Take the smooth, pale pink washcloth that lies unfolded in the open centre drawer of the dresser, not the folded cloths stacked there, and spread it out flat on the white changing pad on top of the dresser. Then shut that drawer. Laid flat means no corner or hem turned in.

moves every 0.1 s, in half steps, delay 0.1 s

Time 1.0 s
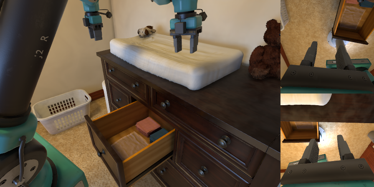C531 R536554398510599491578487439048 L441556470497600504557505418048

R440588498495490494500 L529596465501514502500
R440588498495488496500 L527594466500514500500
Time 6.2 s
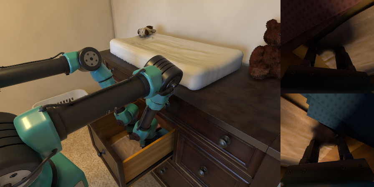C531 R503702412499600493599500483041 L478701446500600500492500400043

R480504503500500500490 L498506478499500498490
R481504502500500500490 L497504480500500500490
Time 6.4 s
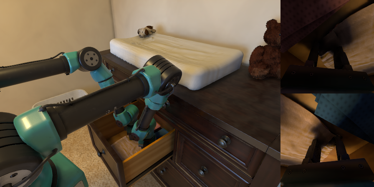C531 R501702413499600493599500483032 L478701444500600500492500400033

R486504501500500500490 L498504484500500500490
R490504500498500501490 L498506491500500500490
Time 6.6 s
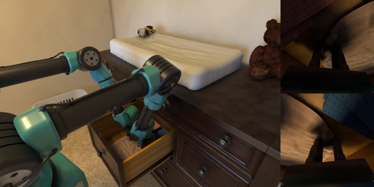C531 R499702413499600494599500483018 L478701441500600500492500400019

R496504501498498501491 L499504496500500500490
R497504500500498500492 L499504498500500500491
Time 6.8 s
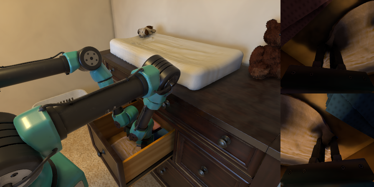C531 R498702413498600493599500483013 L478701441500600500492500400014

R500504500499500498495 L500506500500500500495
hold
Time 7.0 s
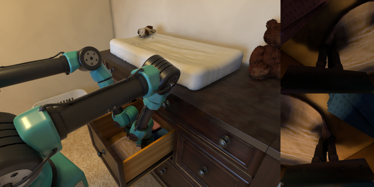C531 R498702413499600493599500484006 L478701441501600500492500400006

hold
R500488500501500502500 L499488498
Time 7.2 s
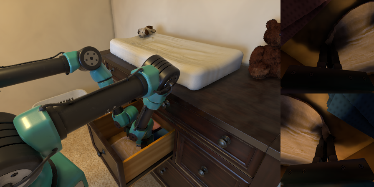C531 R498702413499600493599500483005 L478701441501600500492500400006

R497468500 L499468498497500500500
R496442498501498502500 L498444497496500498500
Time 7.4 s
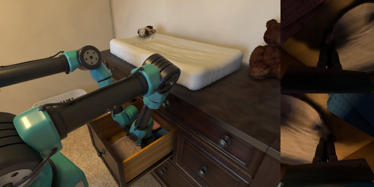C531 R498698413498600494599501483005 L478698441501600499492499400005

R493424498501496502500 L494424495495500496500
R489408496502494503500 L489408493
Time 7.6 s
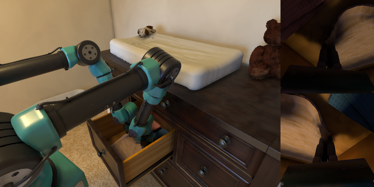C531 R497690413498600494599501485005 L477690440502600498492498400005

R484398492502494503500 L484398489496500498500
R481396489504492502500 L481396489496502498500
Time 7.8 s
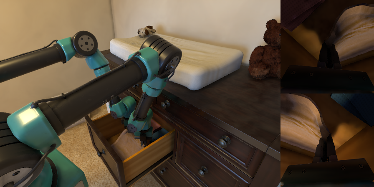C531 R496682412497600495599502487005 L476682439503600497492497400005

R481394489505490504500 L480392490
R484394492505490504500 L483392491499504498500
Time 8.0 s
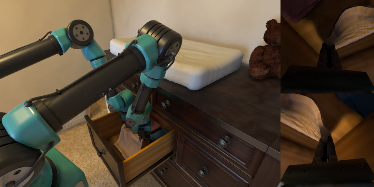C531 R494670411497600497599503490005 L474671438504600496491496400005

R485396494505490504500 L485396491502504499500
R488396497506490501500 L486394495503504498500
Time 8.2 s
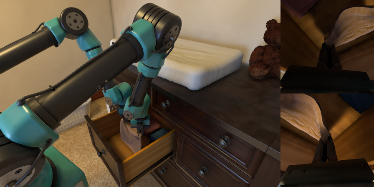C531 R492656410495600499600505495005 L472656437505600496490497401005

R492394499509490498500 L490392497502504496500
R496392501509490495500 L494392499502502493500
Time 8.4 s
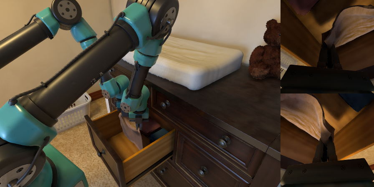C531 R491644410496600503600504498005 L471644437506600497488498401005

R500392500508490494500 L499392498502502493500
R502390503508490494500 L500390500503502490500
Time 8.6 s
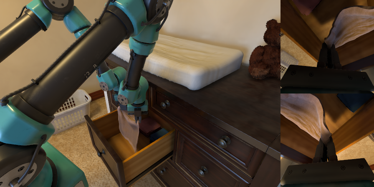C531 R491632410498600506600502502005 L470632437509600498488499401005

R506396505508492491500 L504394499503502488500
R509394505510492490500 L507394502502502486500
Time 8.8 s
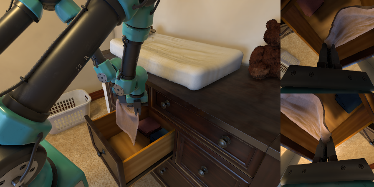C531 R491621410501600509600498505005 L471621437514599499487501401005

R514394505510492490500 L510396503502502486500
R512402506509494493500 L512402503503500485500
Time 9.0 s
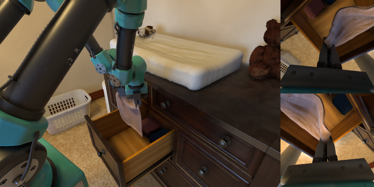C531 R493609411504599513600494508005 L472609437519598500486502401005

R509414505509496493500 L512412506505500486500
R508432504508496494500 L511432504503500490500
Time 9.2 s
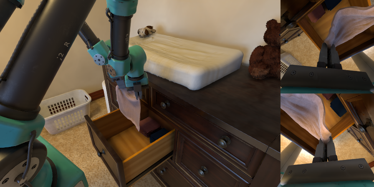C531 R494602411506598516599493509005 L473602437524597501487504401005

R507452502506498498500 L507452502501500492500
R504476502 L504476502
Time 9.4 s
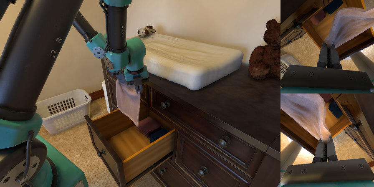C531 R495595411508598519599490510005 L474595438527596501487505401005

R501492502502500499500
hold
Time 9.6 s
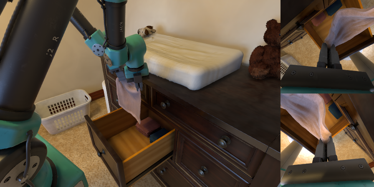C531 R495593412508598520599490510005 L474593438528596502487505401005

hold
L500500500
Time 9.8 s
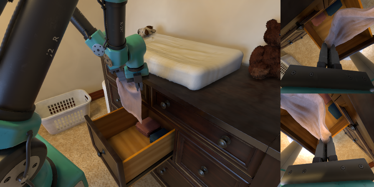C531 R495593412508598520599490510005 L474593438528596502487505401005

hold
hold
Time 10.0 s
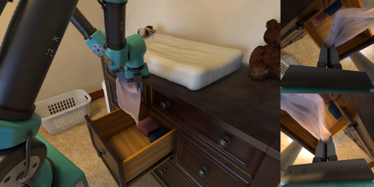C531 R495593411508598520599490510005 L474593438528596502487505401005

hold
R503484500502498499500 L503484500502500499500
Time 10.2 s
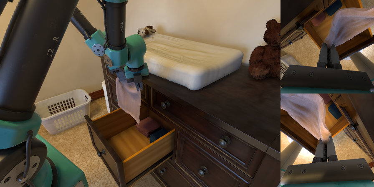C531 R495593412508598520599490510005 L474593438528596502487505401005

R506466501506496498500 L505466504502500496500
R508442504509496498500 L510440503503502490500
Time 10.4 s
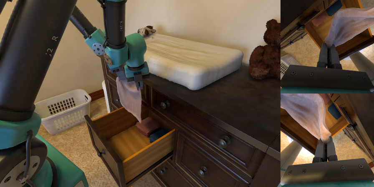C531 R495590412508597522599489511005 L474590438529596502487506401005

R511424504513496497500 L514424505503502488500
R514404505515496496500 L518404506503500488500
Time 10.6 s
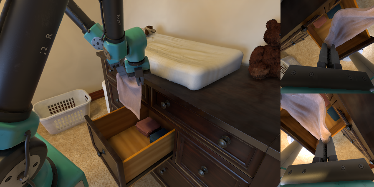C531 R497582412509596527599488511005 L476582438534594503487508401005

R518396506518496496500 L522396508505500486500
R519394508519496498500 L525392509505502486500
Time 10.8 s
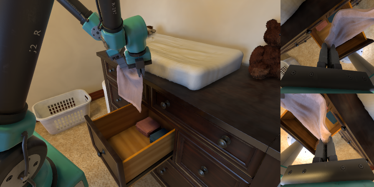C531 R498571413509594533598486512005 L478571439539592504487510401005

R522392508519496498500 L526394510505502486500
R526392510516496498500 L528392514507502487500
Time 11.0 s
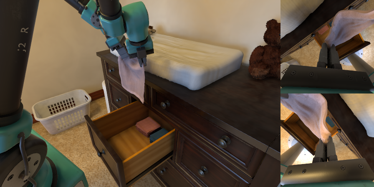C531 R500562413509592538598485512005 L480562440542591505487512402005

R531396514516494498500 L534394514507502487500
R537400522516494498500 L539400521507502487500
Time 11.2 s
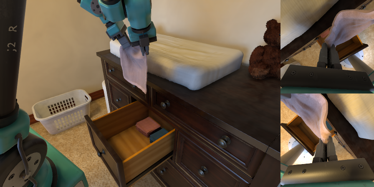C531 R504548415509589545598483513005 L484548442547588508487516402005

R545402526514494499500 L546404527510502487500
R554414534513494500500 L553414532511502489500
